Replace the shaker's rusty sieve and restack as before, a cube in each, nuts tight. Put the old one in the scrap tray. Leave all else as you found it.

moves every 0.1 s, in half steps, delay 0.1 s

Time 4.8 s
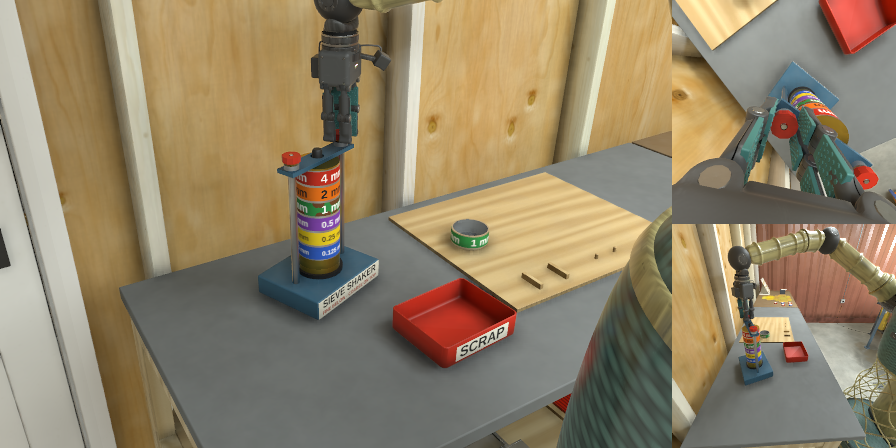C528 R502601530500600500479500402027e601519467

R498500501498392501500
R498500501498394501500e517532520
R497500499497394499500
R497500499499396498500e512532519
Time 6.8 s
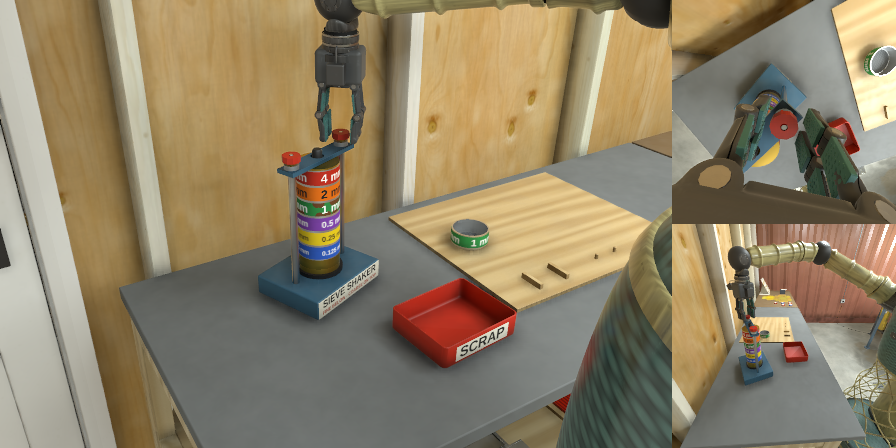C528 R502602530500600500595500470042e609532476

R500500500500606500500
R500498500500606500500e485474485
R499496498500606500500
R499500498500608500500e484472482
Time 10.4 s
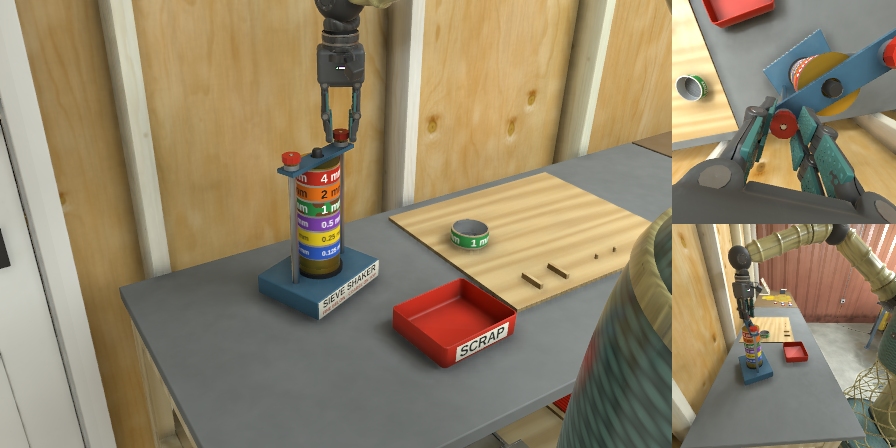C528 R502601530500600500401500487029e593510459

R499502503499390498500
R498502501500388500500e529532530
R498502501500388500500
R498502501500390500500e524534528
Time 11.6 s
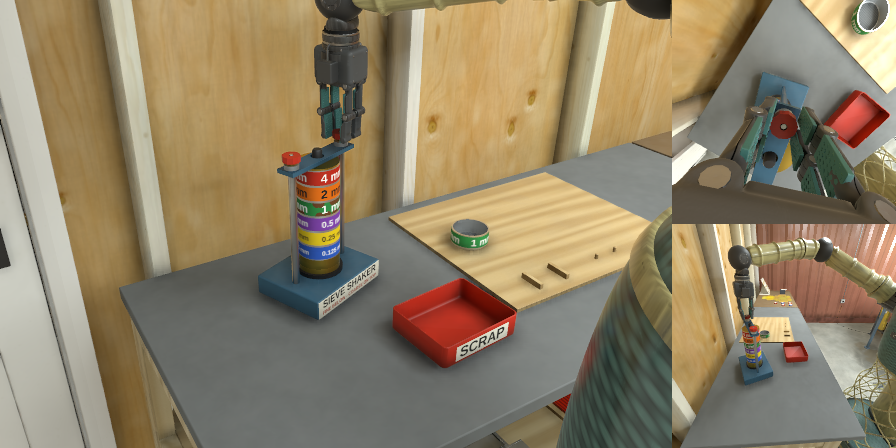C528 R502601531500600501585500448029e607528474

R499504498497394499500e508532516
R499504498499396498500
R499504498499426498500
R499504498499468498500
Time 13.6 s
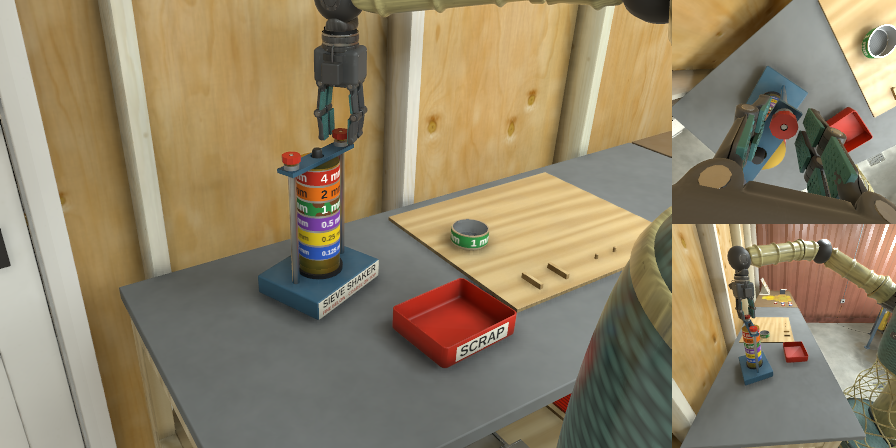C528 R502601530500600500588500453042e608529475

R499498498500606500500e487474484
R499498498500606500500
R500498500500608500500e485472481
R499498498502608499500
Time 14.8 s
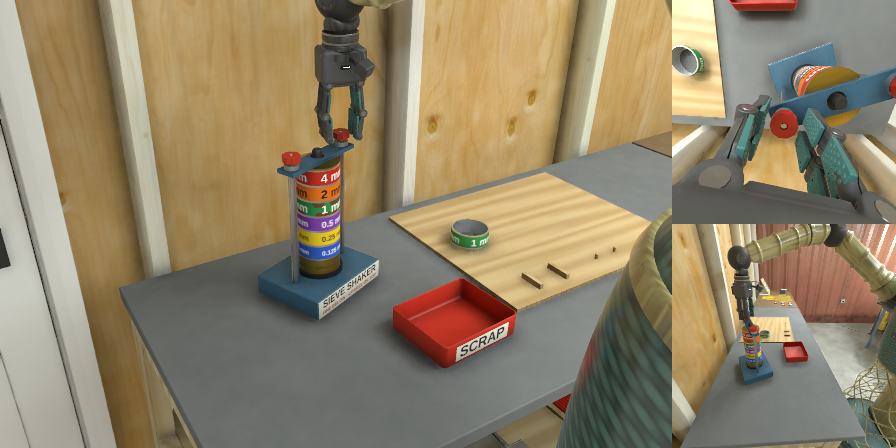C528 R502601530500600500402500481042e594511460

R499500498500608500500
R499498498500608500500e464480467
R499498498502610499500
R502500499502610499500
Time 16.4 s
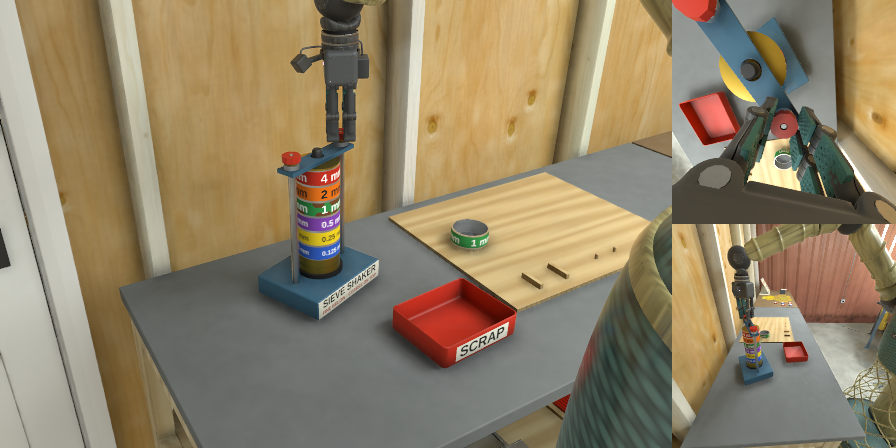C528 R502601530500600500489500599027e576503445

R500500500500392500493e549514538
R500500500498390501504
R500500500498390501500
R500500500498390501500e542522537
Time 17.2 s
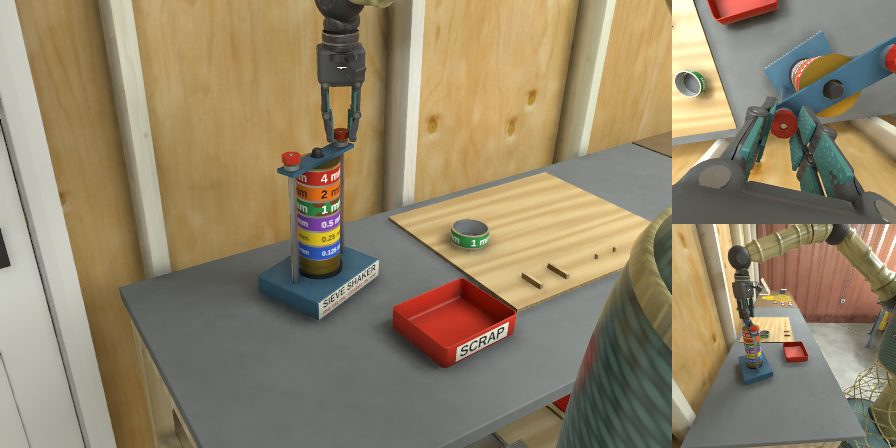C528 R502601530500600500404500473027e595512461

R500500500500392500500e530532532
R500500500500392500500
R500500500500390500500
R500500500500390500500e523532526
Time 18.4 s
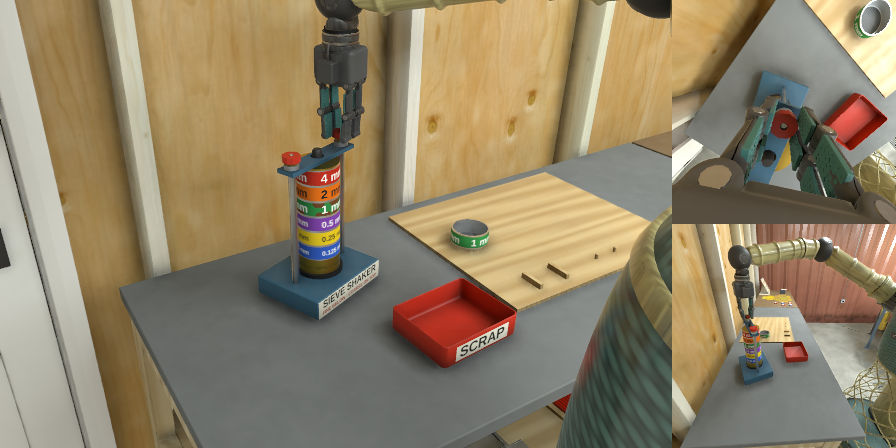C528 R502601530500600500587500452027e608529475

R500502500499396498500e507530514
R500502500499414498500
R500502500499456498500
hold
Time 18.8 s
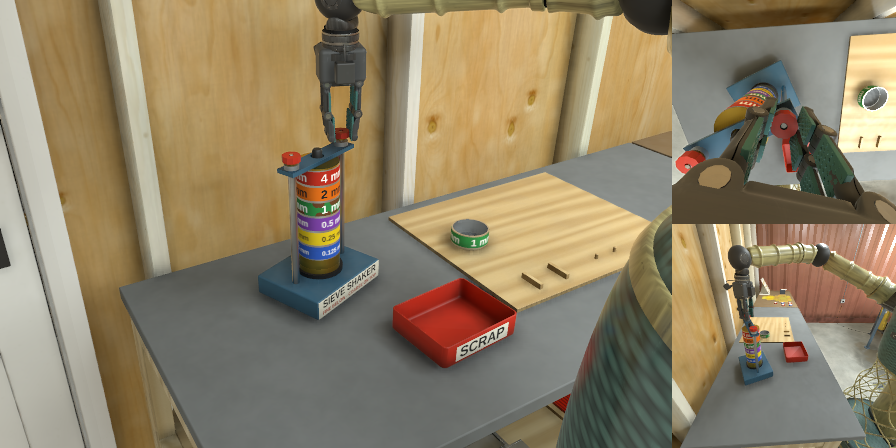C528 R502601530500600500597500523027e610535477

hold
R500502500500506500515
R500502500500518500500
R499500498500552500500
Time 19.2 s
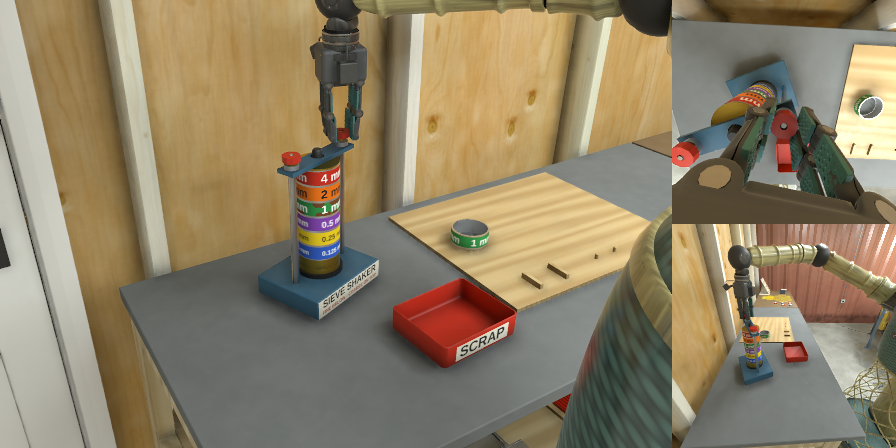C528 R502601530499600500596500526030e610535478

R498498496500586500500e491482491
R498498496500602500500
R500500500500606500500
R500498500500604500500e487474484
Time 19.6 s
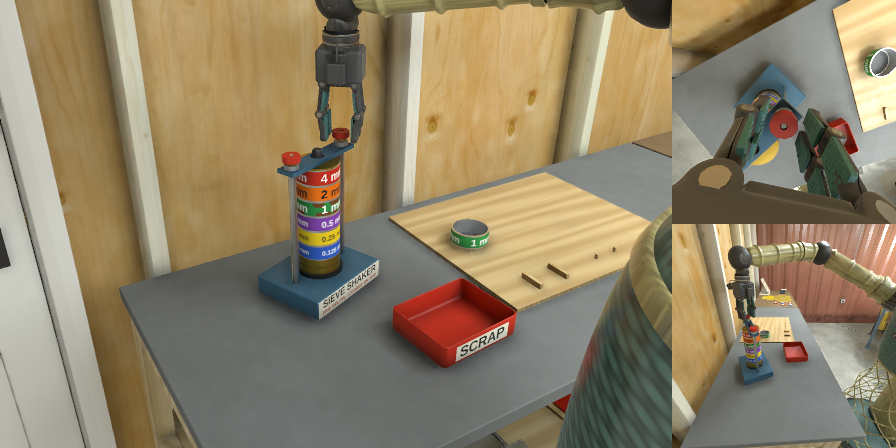C528 R502601530500600500596500471042e609531476

R499498498500602500500
R499498498500604500500e485476485
R499500498500608500500
R500500500500610500500
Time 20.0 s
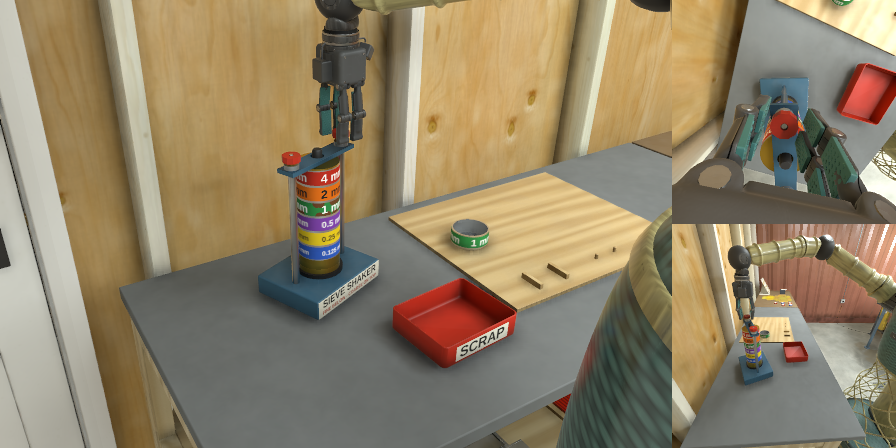C528 R502601530500600500547500412042e606525472

R500498500500608500500e481472481
R499498498500608500500
R500498500500608500500e479472477
R500498500500608500500
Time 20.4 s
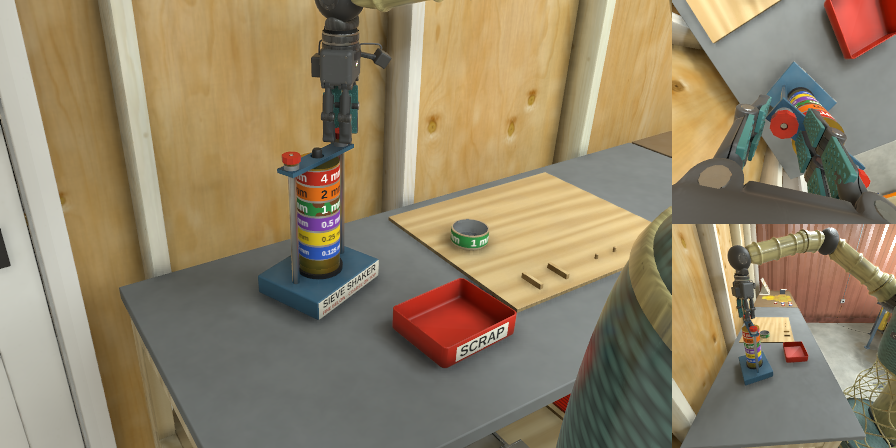C528 R502601530500600500457499410042e600517466

R500498500502610499500e475472475
R499500498502610499500
R499498498500610500500
R499498498500610500500e468476469
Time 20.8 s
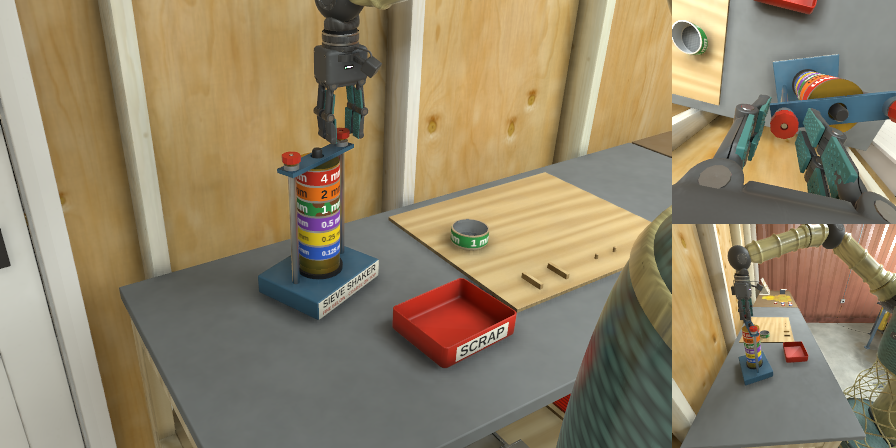C528 R502601531500600500408500461042e596513462

R500498500500608500500
R500500500500608500500
R499498498500608500500e462478466
R499498498502608499500
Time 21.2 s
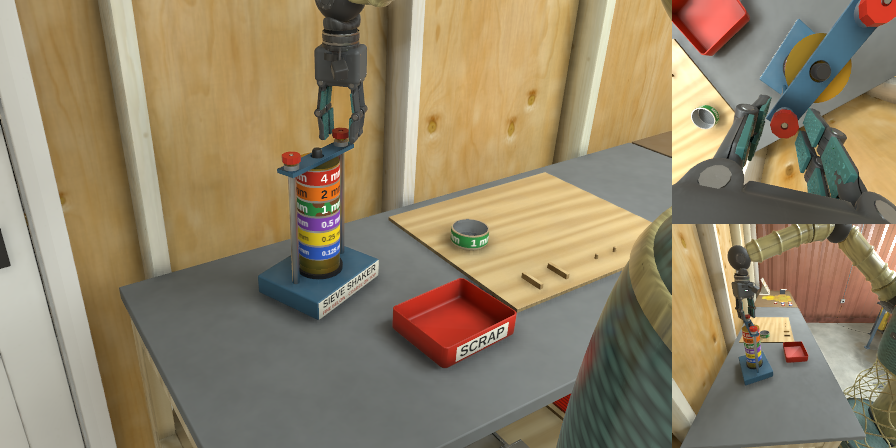C528 R502601531500600500409500542042e588507455

R502500499502608499500
R500500500500608500500e460486467
R499498498500608500500
R500500500500576500500
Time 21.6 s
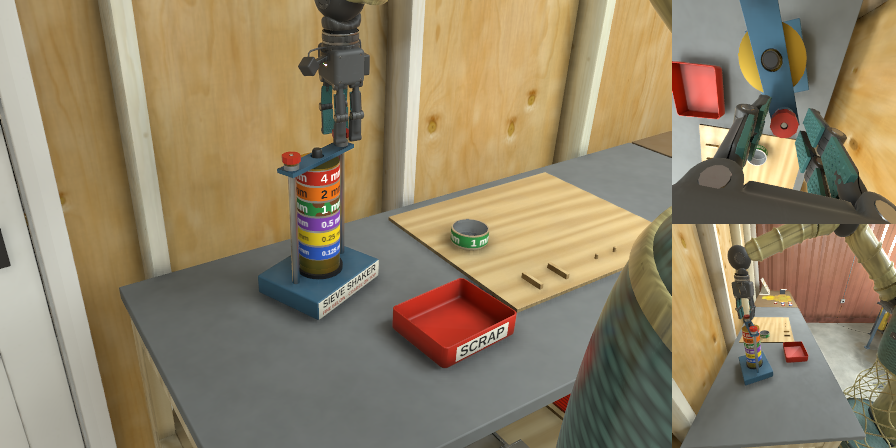C528 R502601530500600500470500595042e579504447

R499500498502532499500
hold
hold
R500498500500494500481
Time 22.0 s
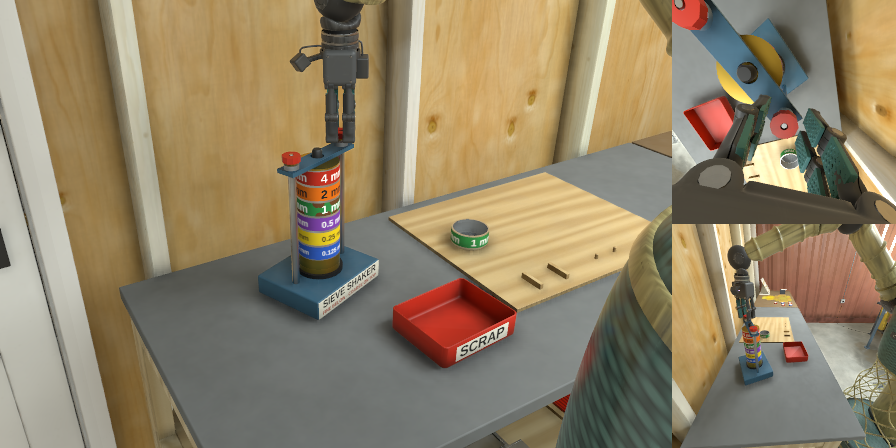C528 R502601530500600500504500600042e574503443

R497498499500482500500
R500500500500446500500e530506523
R500500500498408501500
R500500500498392501500
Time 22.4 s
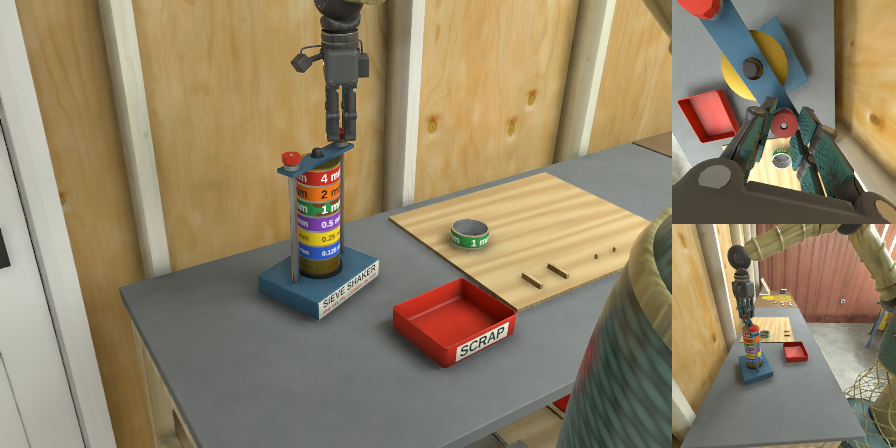C528 R502601530500600500476500597028e579504447

R500500500500390500493e545516538
R500500500500390500500
R500500500498390501504
R500500500498392501500e540526538
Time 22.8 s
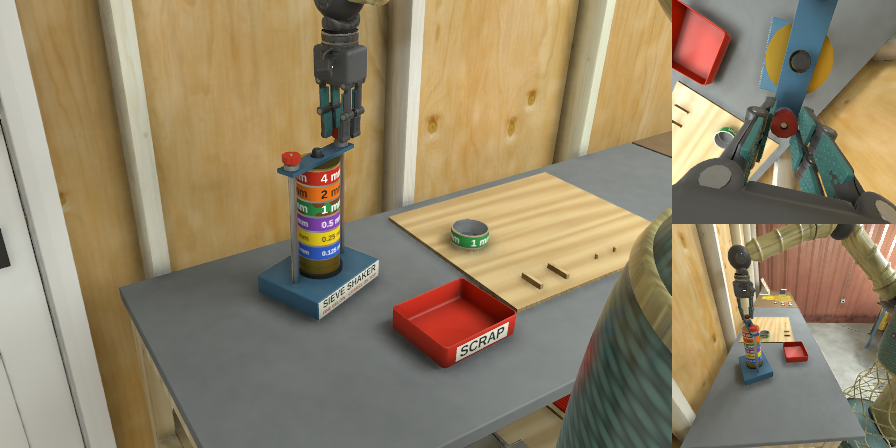C528 R502601530500600501417500556027e587506453

R500500500499392498500
R500502500499392498500
R500502500498392501500e534530534
R500502500498390501500
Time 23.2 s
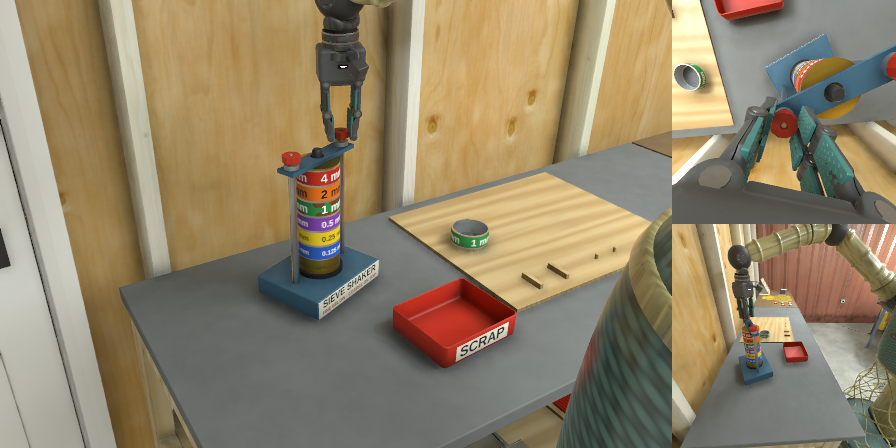C528 R502601530500600500403500477027e594511460

R500502500499390498500e527532531
R500502500500392500500
R500502500500390500500
R500502500500392500500e520532526
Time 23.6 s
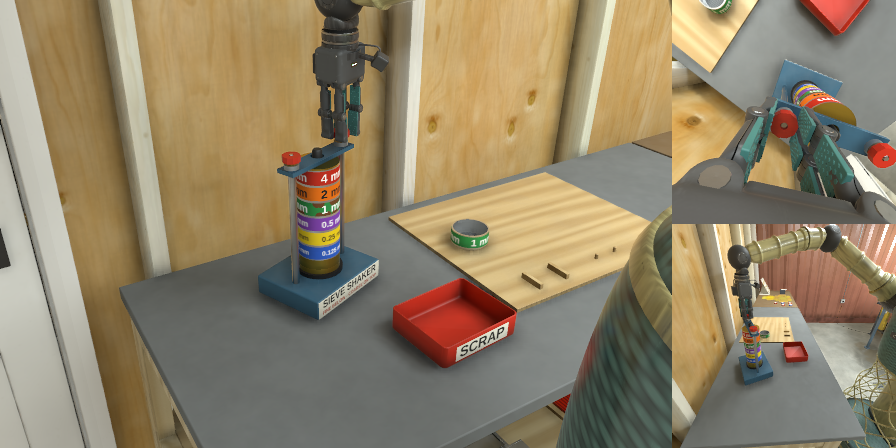C528 R502601530500600500452500412027e601518466

R500502500499390498500
R500502500500390500500e517534525
R500502500500392500500
R500502500499394498500
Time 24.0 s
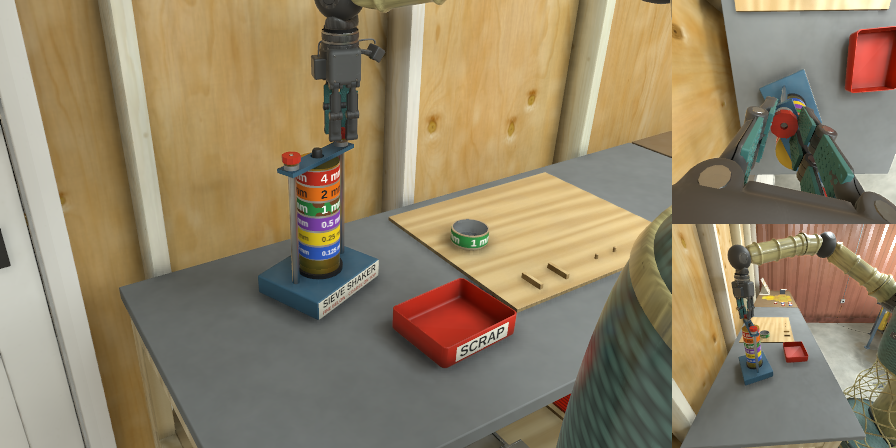C528 R502601530500600500532500405027e605524471

R500502500499394498500e511530517
R500500500499394498500
R500498500497396499500
R500496500500396500500e510526515
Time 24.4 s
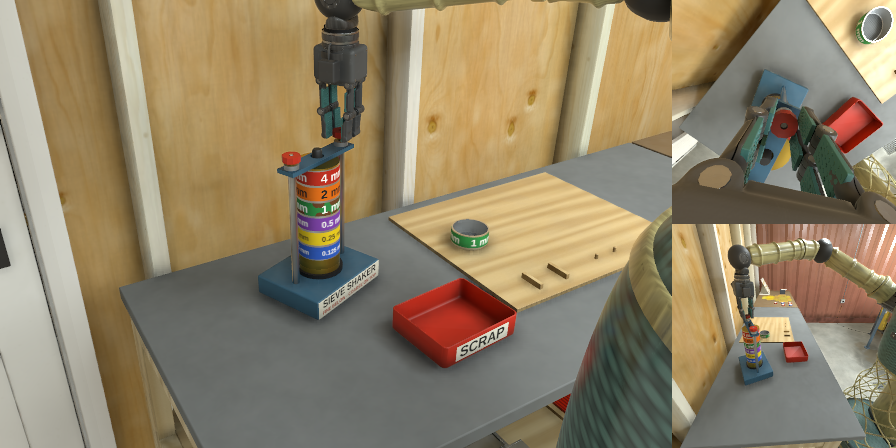C528 R502600530500600500590500457027e608530475

R500496500500396500500
R500498500500428500500
R499500498500470500500
hold
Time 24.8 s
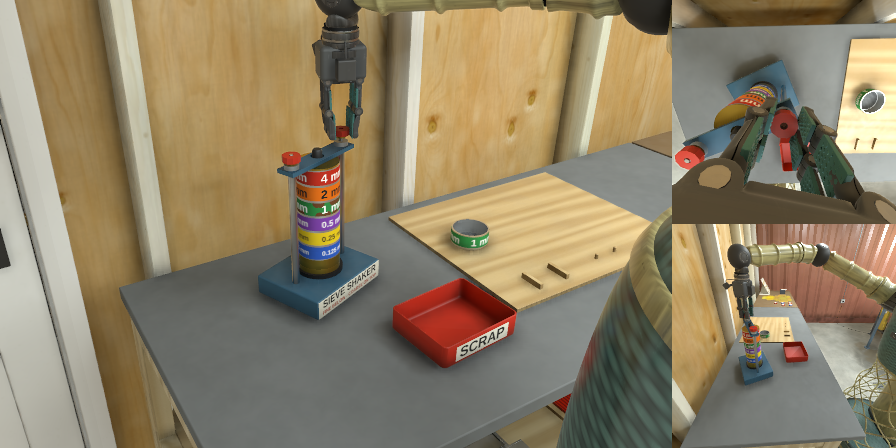C528 R502600530500600500597500525027e610534477

hold
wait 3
R497498499
hold
hold
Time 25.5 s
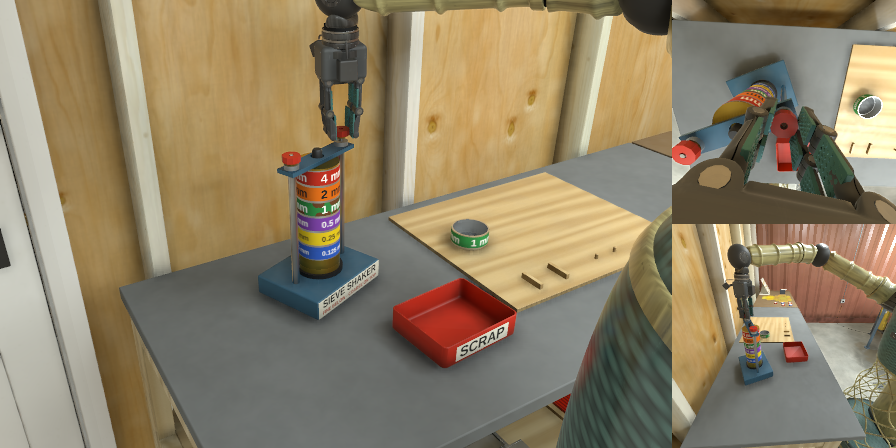C528 R502600530500600500596500527027e610534477

R499484498
R503470501500502500500
R522464511500518500500e514488497
R543468522500536500500e531488499
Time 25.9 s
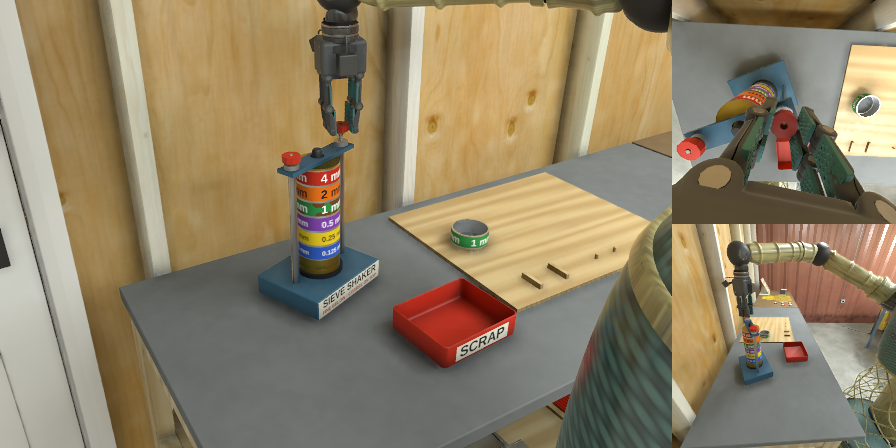C528 R502597531500600500596500527027e610533476

R571480540500556500500e549486499
R592496551500570500500e561488500
R598526553500578500500e564498502
R589554548500584500500e556506504
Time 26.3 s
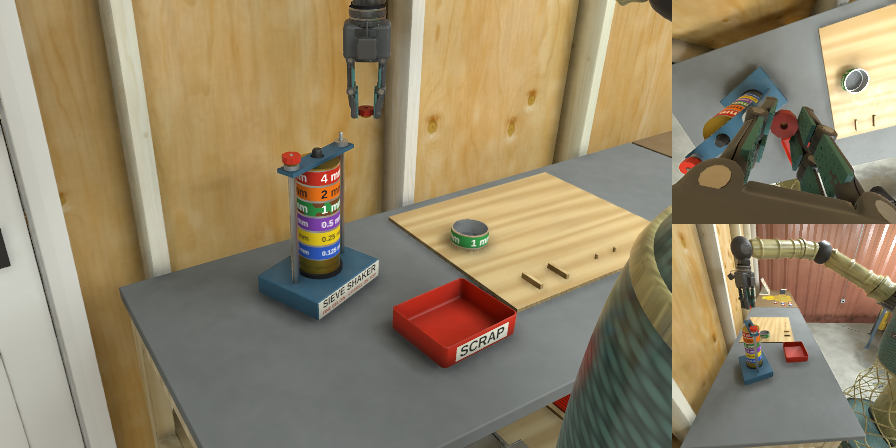C528 R516593538500600500599500487027e619530476

R558586533500584500500e534518509
R532610517502586499500e513524511
R509622504502584499500e495526512
R500622500500584500500e486528512
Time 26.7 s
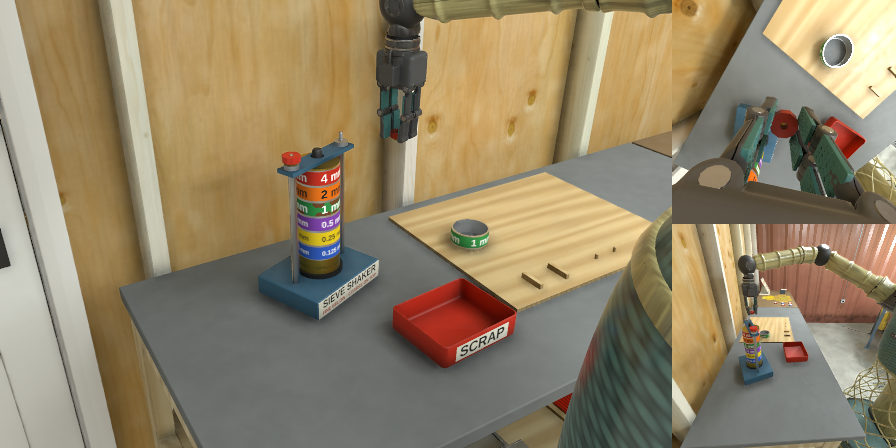C528 R530610546500600500572500430027e627534478

R499624498500584500500e480532513
R499624498502586499500e477534512
R499626498502586499500
R499622498501584502500
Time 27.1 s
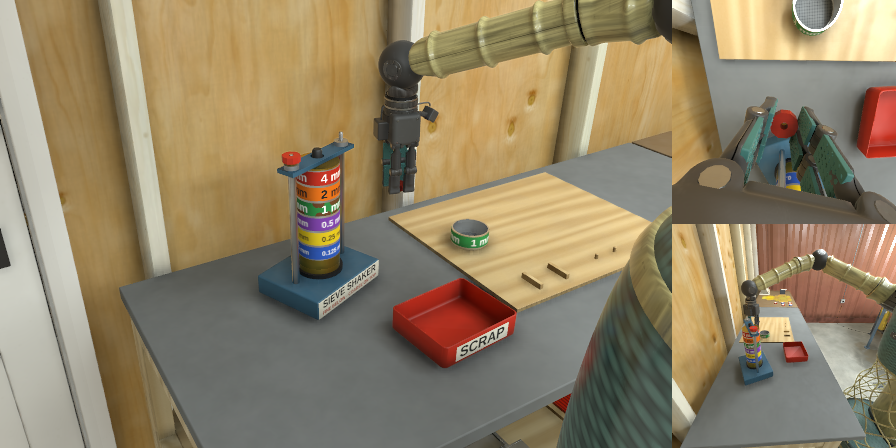C528 R531638546500600500516499401027e623541481

R499614498501578502500
R502600499503568501500e469536510
R500576500502546499500
R499548498500522500500
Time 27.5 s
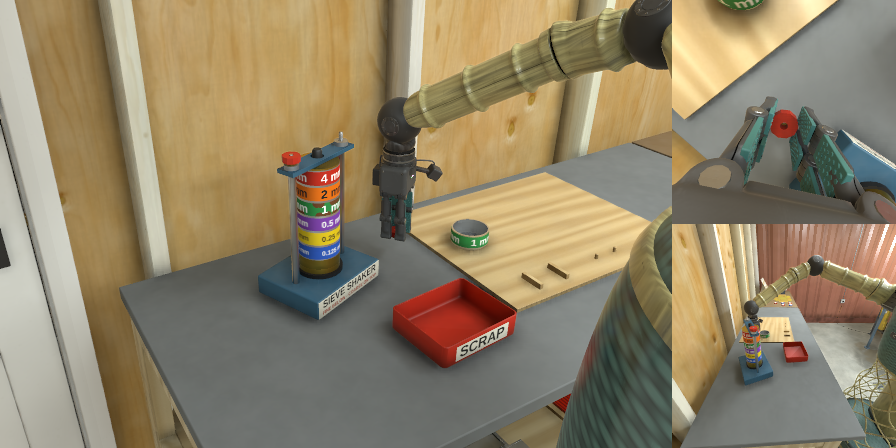C528 R531663546500600500458500409027e615549483

R499520498
R501504497
hold
hold
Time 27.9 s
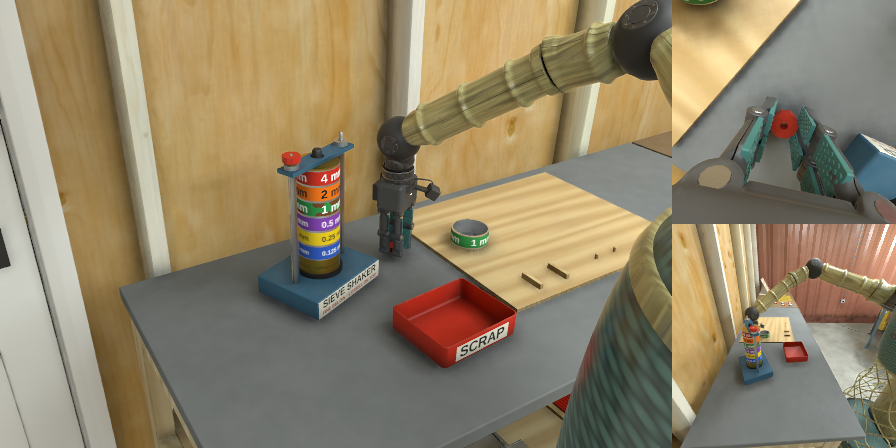C528 R531670546500600500449500414027e613552484

R500500500
R500504500
R499508498
R499510498
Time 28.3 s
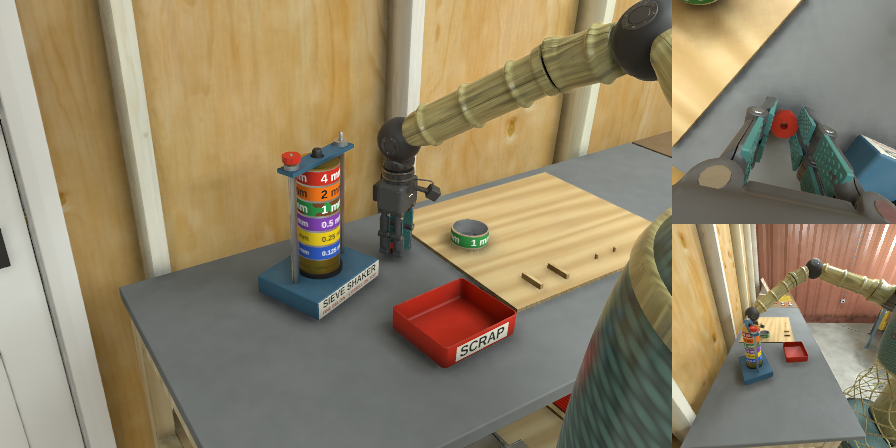C528 R531671546500600500449500414027e613552484

R500508500
R500508500
R499498498
hold
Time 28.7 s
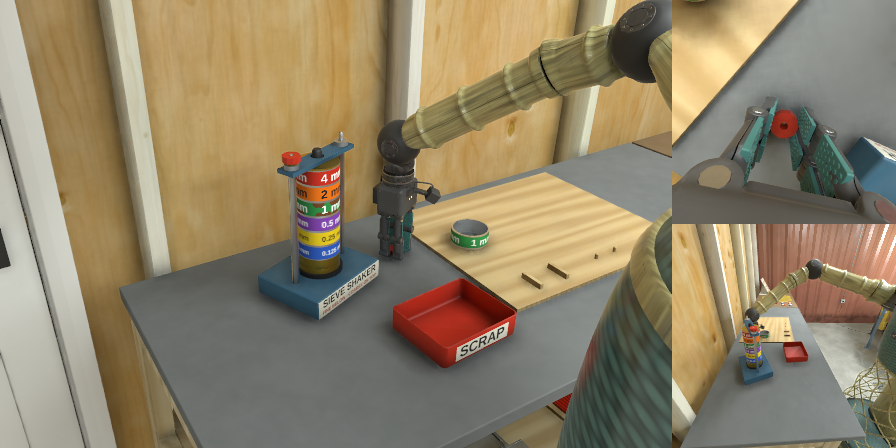C528 R531672546500600500449500414027e613553484

hold
R500500500
hold
hold
R498498501500500500518
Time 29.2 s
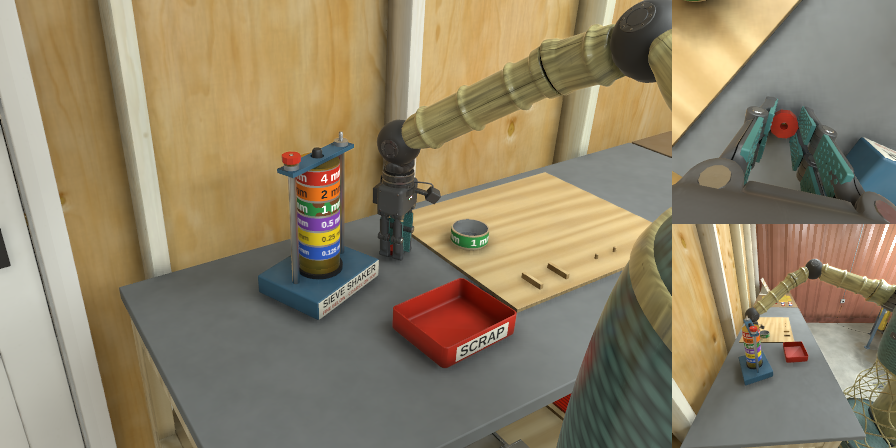C528 R531672546500600500449500414027e613553484

hold
R499496498
R499492498
R500476500
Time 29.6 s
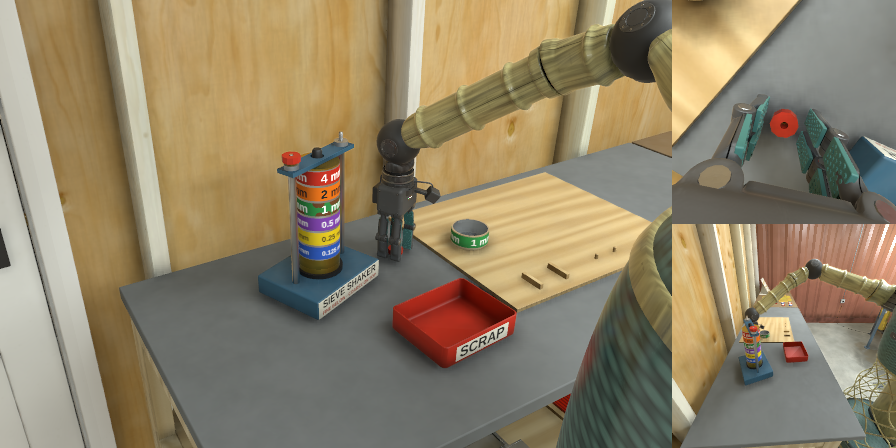C528 R531672546500600500449500414045e613553484

R500456500500504500500
R499424498500522500500
R499398498500542500500e511436478
R500380500500556500500e509428475
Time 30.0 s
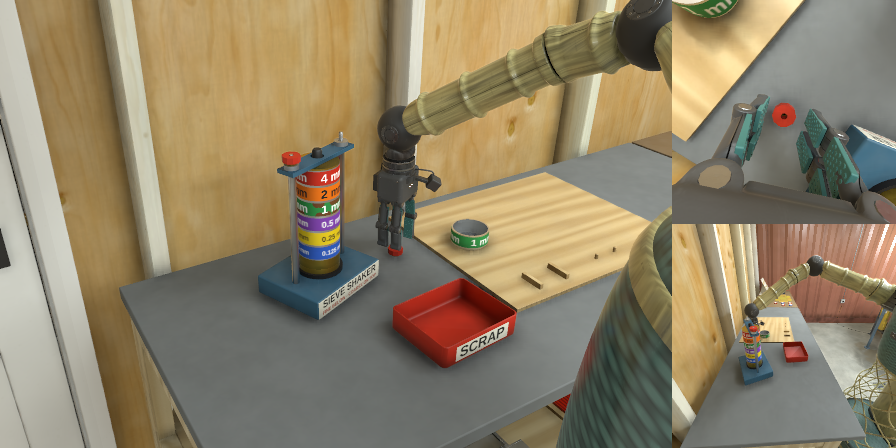C528 R531662546500600500443500418045e614546482

R500376500500566500500e504424469
R498374501500570500500e498422465
R499374498500568500500e494426463
R499370498499568498500e493428461
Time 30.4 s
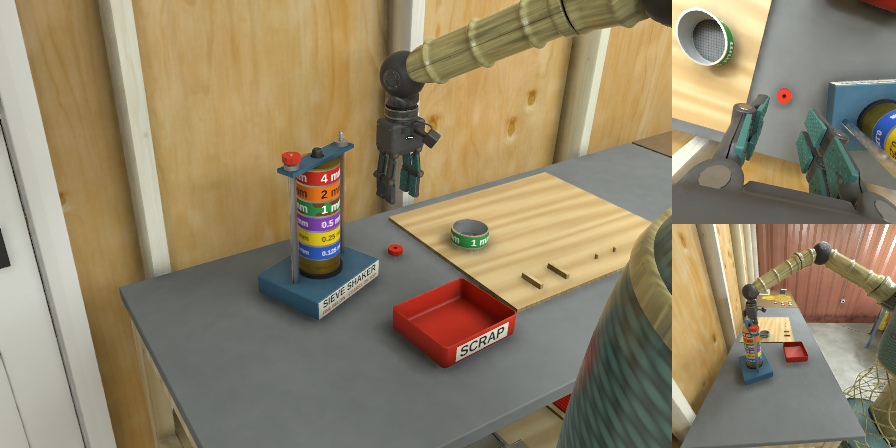C528 R531636546499600500412500452045e615530476

R498374496499568498500e488434459
R490378494500570500500e482436457
R477382483500570500500e473438453
R451408458500568500500e454442452
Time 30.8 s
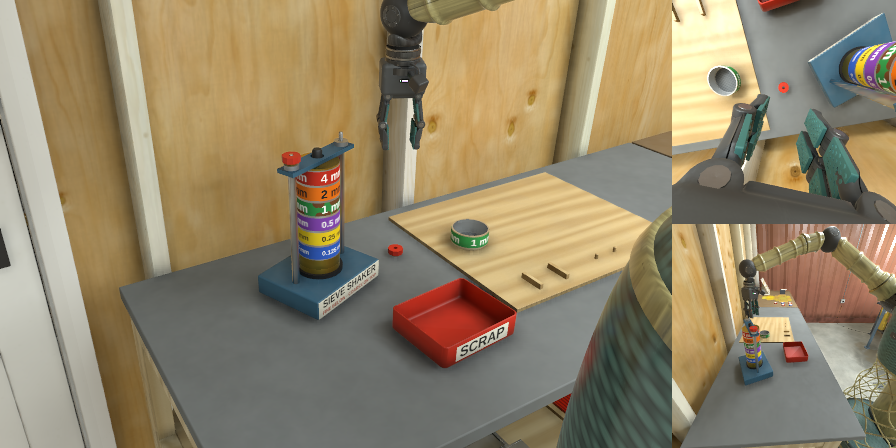C528 R530608546499600500400499503045e613514466

R424438436500568500500e436448448
R407470422499570498500e425458447
R404490420499570498500e420468447
R405500419500568500500e417472444
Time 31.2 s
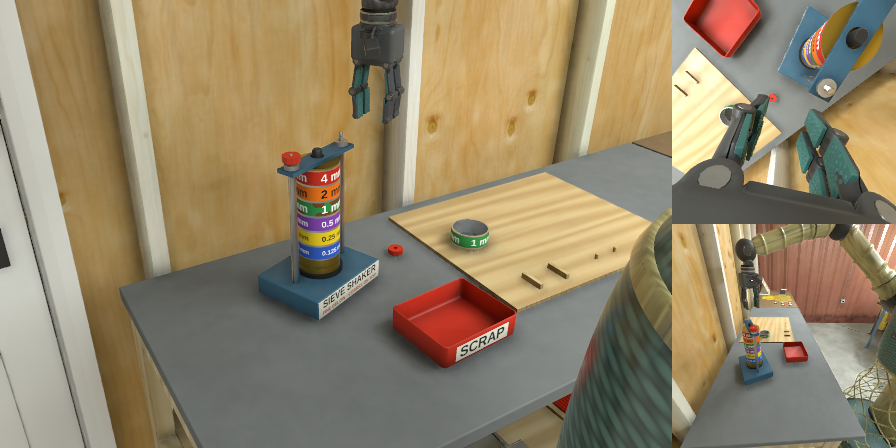C528 R515593533500600500415500553045e601503455

R405500419500568500500e415476441
R405498419500568500500e414480439
R411498425501564502500e421486440
R426500437501554502500e435492448
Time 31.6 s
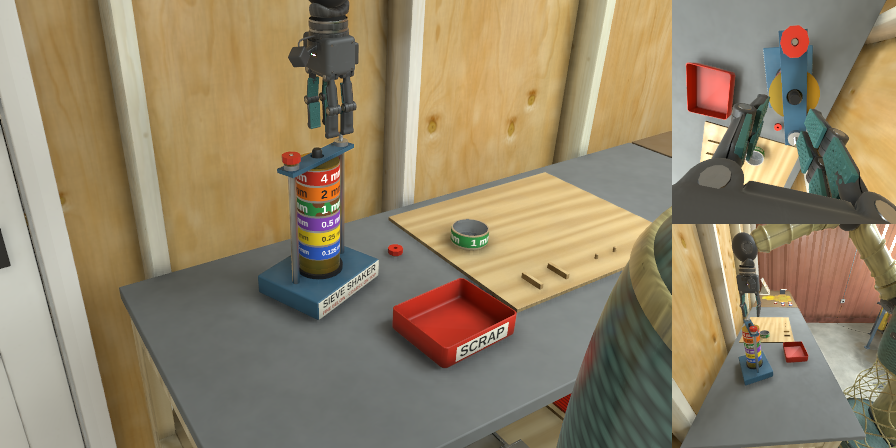C528 R495593516500600500453500588045e582497442

R445500452500540500500
R466504470500522500500
R480510483
R492508493498502501500
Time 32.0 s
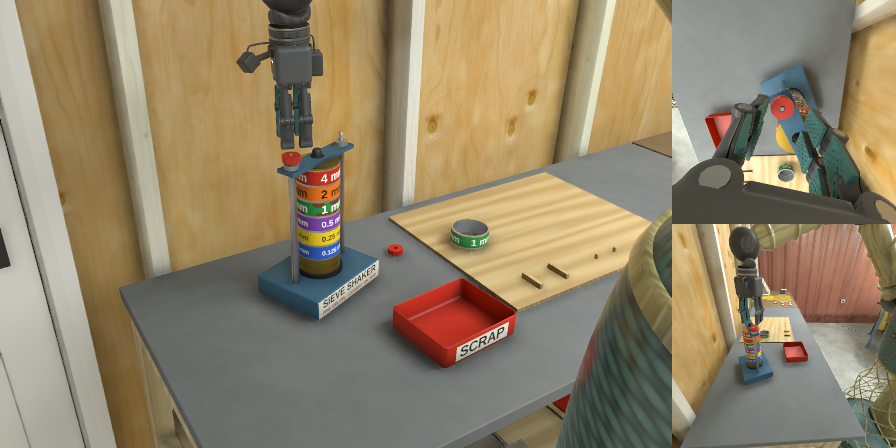C528 R482594505501600500482500598045e570496433

hold
hold
R499498498
R499502498501502502500
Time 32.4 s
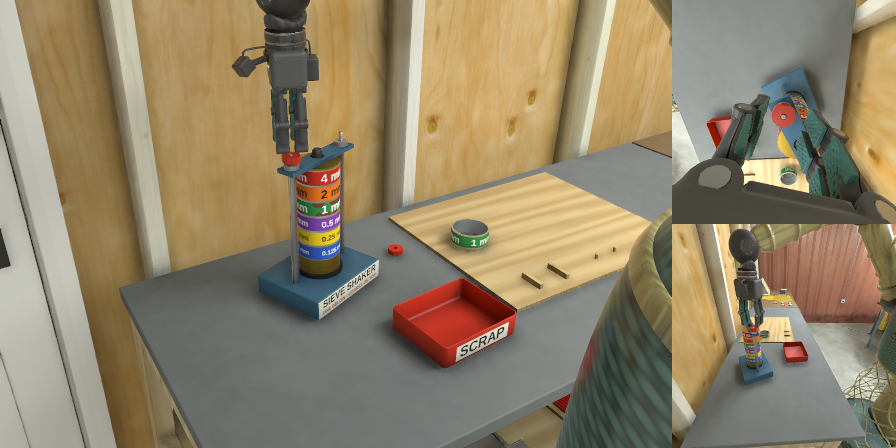C528 R481595504500600500483500599045e569497433

R500514500501518502500
R502526499500532500500
R500530500500528500500
R499528498500518500500
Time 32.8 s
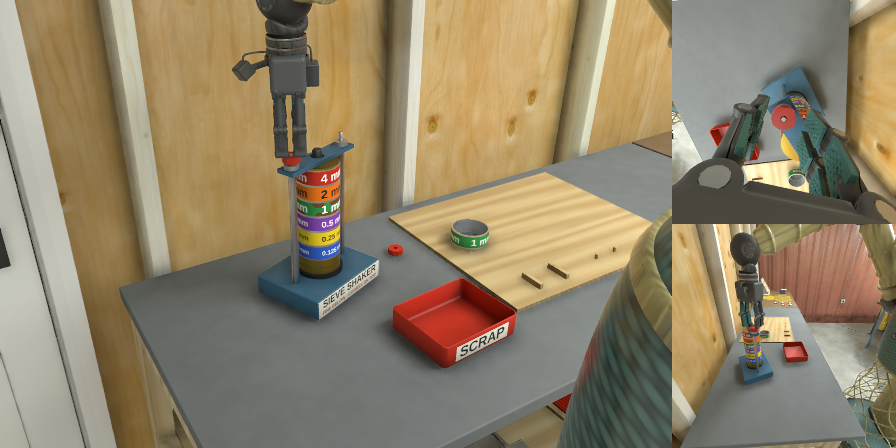C528 R481598504500600500495500600045e567497432

R502516499
R500506500502502499500
hold
R499498498500500500500
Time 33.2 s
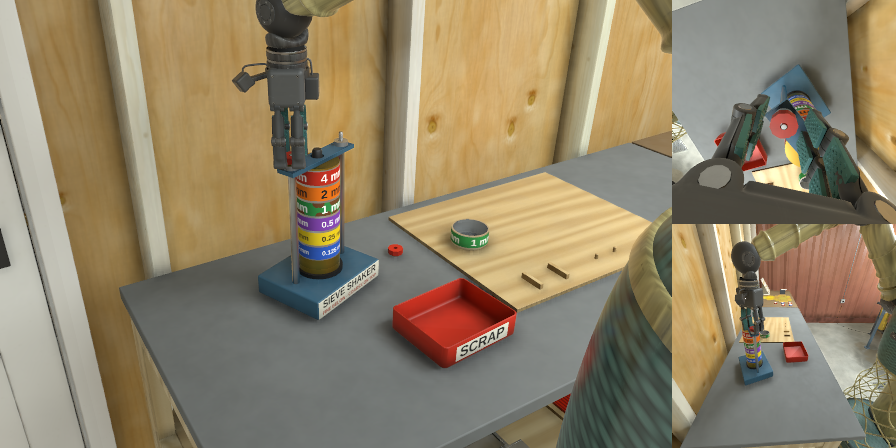C528 R481602504500600500504500600045e565498431

R499498498500500500475
hold
R500500500
hold
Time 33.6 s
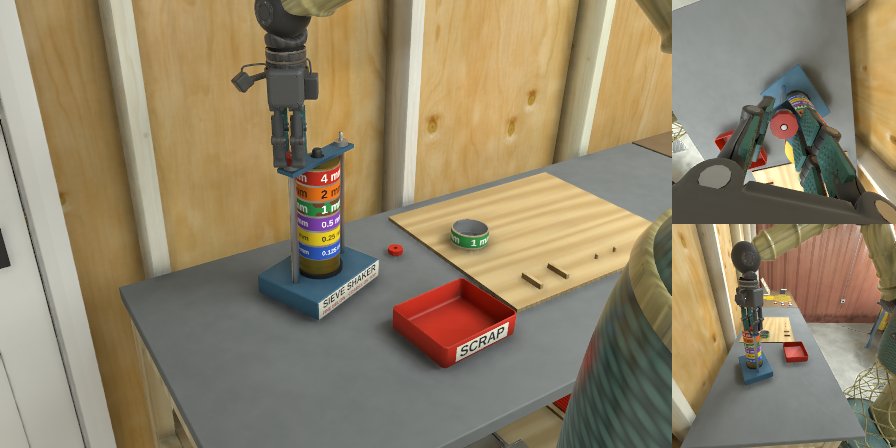C528 R481602504500600500504500600028e565498431

R500500500500494500500
R500500500500454500500e526504527
R500500500500412500490
R500500500498394501500
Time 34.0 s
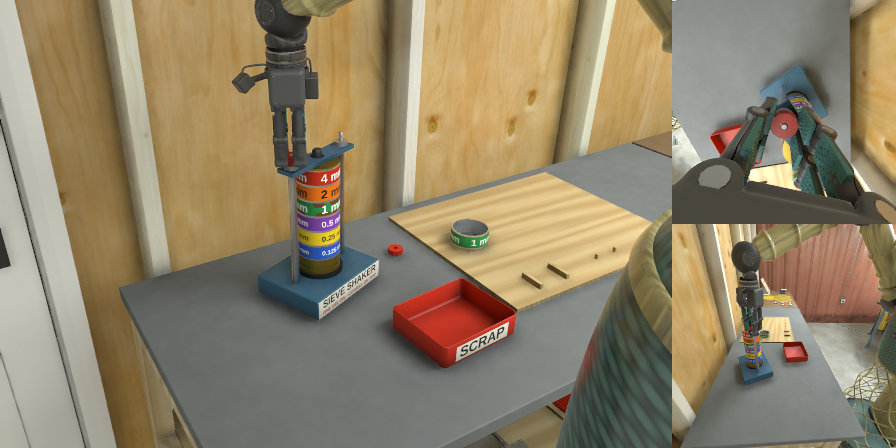C528 R481602504500600501489499599027e567498433

R500500500497390499500e547520555
R498500501497388499500
R498500501497388499500
R498500501497388499500e540532551
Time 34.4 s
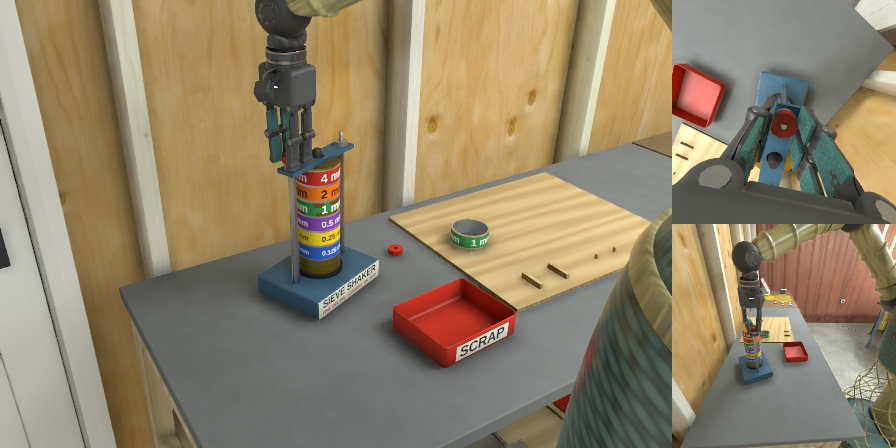C528 R481602503500600501420499560027e576501443

R498500501497390499500
R498500501497390499500e534536548
R497500499499390498500
R497502499500388500500e529536542
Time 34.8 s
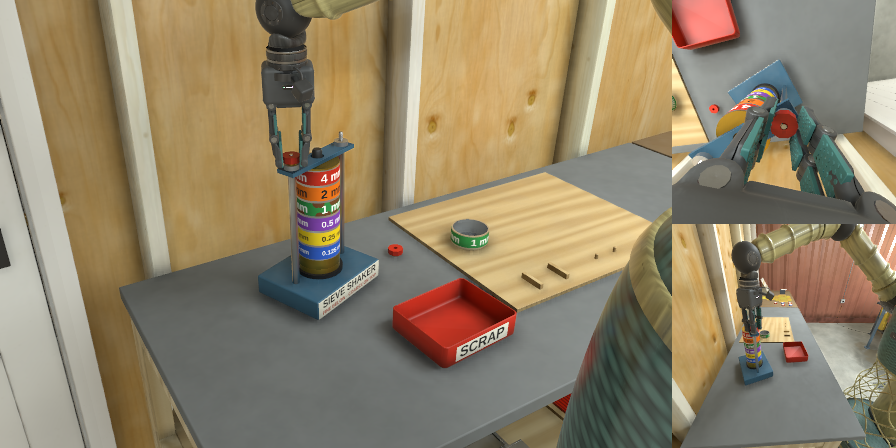C528 R481601503500600500404500470027e586509455

R497502499500390500500
R498502501497390499500e523538535
R497502499499388498500
R497502499500388500500e520540535
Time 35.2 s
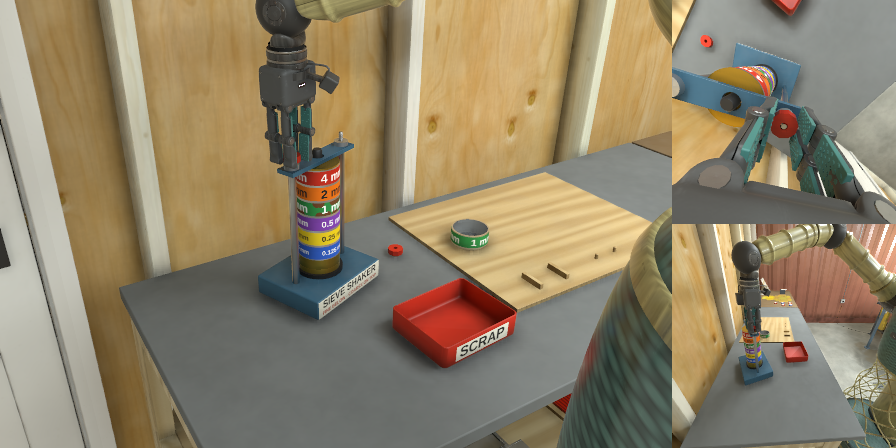C528 R481601504500600500458500409027e591517463

R497502499498388501500
R497502499498388501500e516540530
R497502499497388499500
R497502499497392499500e511538526
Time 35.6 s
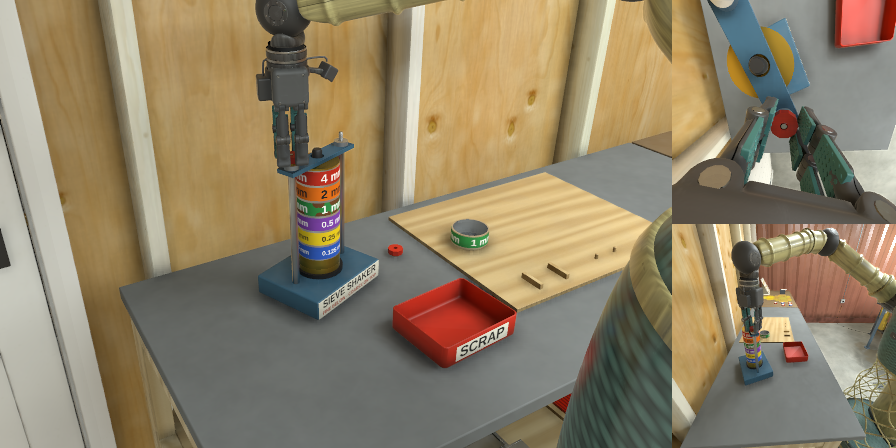C528 R481601504500600500540500408027e594524469

R497502499497394499500
R497502499497392499500e508536520
R497502499497396499500
R497502499499394498500e507534517
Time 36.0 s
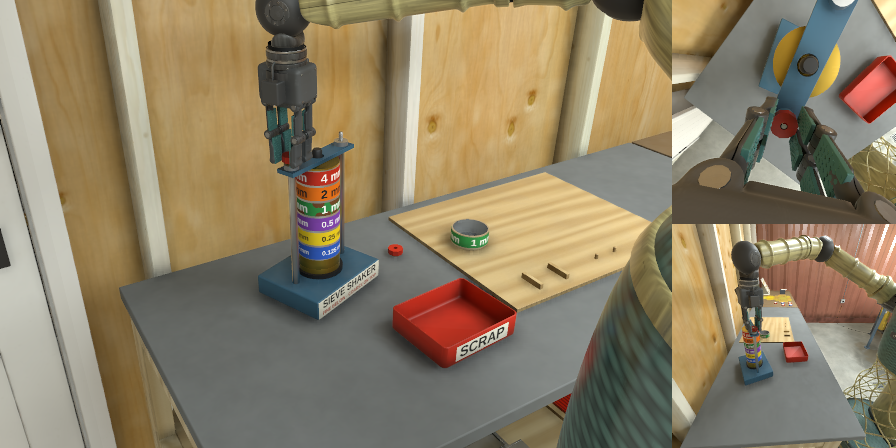C528 R481601504500600500590500456027e596529472

R497502499499396498500
R497502499499428498500
R497502499499470498500
hold
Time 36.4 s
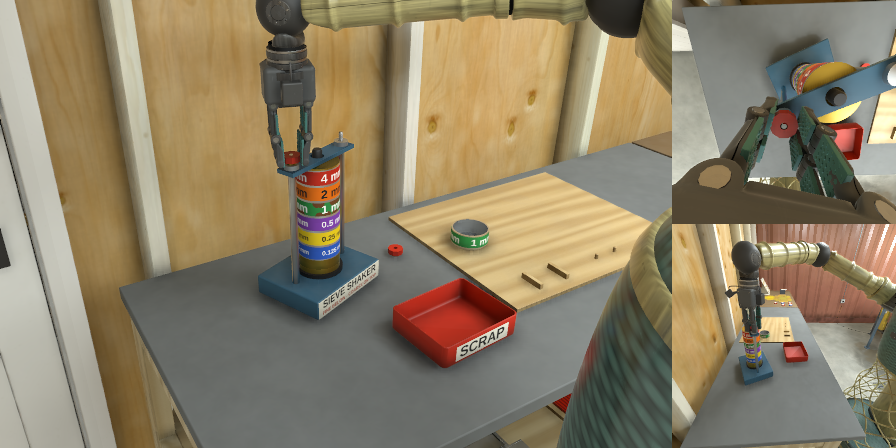C528 R481601504500600500597500524027e598535475

hold
R500500500500500500500
hold
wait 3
R497502499500506500515
